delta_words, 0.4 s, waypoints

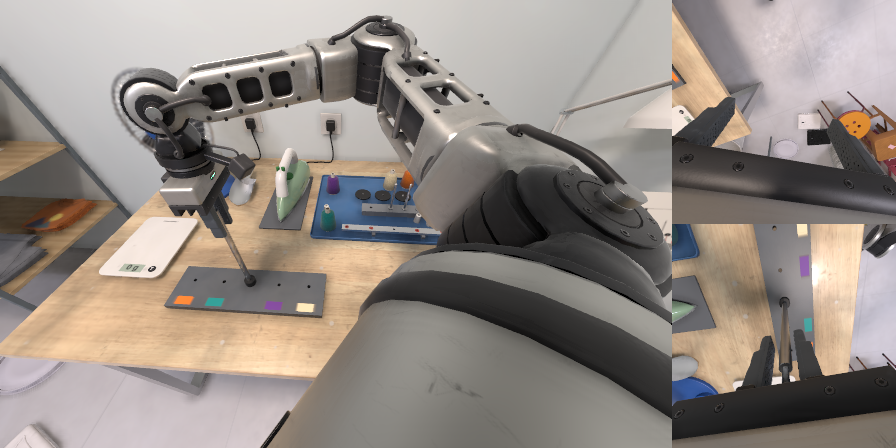R -211 296 293, 0 100 0, 3 0 -100, 24. L -510 125 -139, 0 100 0, -63 0 -78, 110. Base. Head -51 45. Camera 521, 0 71 71, 100 0 0

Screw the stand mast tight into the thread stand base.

R right 0 tipaway 0 close 20 L right 0 B500500500 E501499
